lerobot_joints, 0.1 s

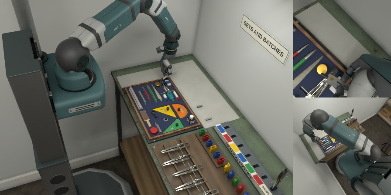R joints -26 69 74 39 -64, 550 217 881, -2 -62 -79, -3 79 -62, 4, tips 18 33 106, 18 59 108, 7 45 63. Torso joints 808. Base. Camera -33 -840 1893, 29 66 -70, 93 -38 3
{"j1.pos": -26.5, "j2.pos": 69.3, "j3.pos": 73.9, "j4.pos": 39.2, "j5.pos": -64.1, "grip.pos": 4, "thumb_x.pos": 18.1, "thumb_y.pos": 33.1, "thumb_z.pos": 106.1, "index_x.pos": 18.1, "index_y.pos": 58.9, "index_z.pos": 108.1, "middle_x.pos": 6.7, "middle_y.pos": 45.1, "middle_z.pos": 62.7, "t1.pos": 807.5, "forward.pos": 0.0, "left.pos": 0.0, "turn_left.pos": 0.0}

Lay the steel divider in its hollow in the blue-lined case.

{"j1.pos": -26.6, "j2.pos": 71.0, "j3.pos": 71.6, "j4.pos": 49.2, "j5.pos": -83.7, "grip.pos": 0, "thumb_x.pos": 18.0, "thumb_y.pos": 38.4, "thumb_z.pos": 103.6, "index_x.pos": 19.3, "index_y.pos": 51.8, "index_z.pos": 104.3, "middle_x.pos": 6.7, "middle_y.pos": 44.6, "middle_z.pos": 63.3, "t1.pos": 807.6, "forward.pos": -0.1, "left.pos": 0.0, "turn_left.pos": 0.0}
